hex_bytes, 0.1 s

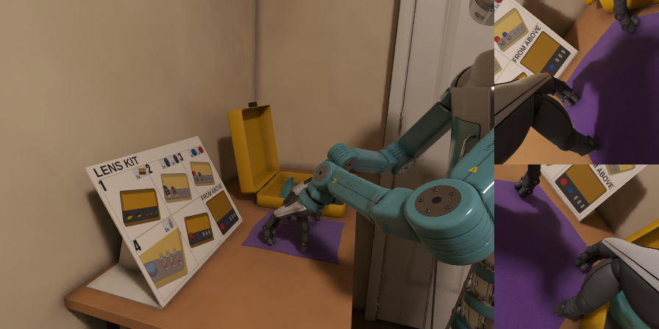R 180 392 901, 1 100 6, -98 -1 21, 72, tips 14 3 125, 21 90 126, 4 90 125. L 106 393 719, -3 100 -4, 85 1 -53, 72, tips 15 -3 124, 21 -90 125, 4 -90 125. Base. Camera 407, 0 24 97, 100 0 0

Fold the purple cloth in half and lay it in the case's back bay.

7FE8028078008008006F780080D8008007F38008007F080080080080080080080073A8007ED80080081180080080D800800800800
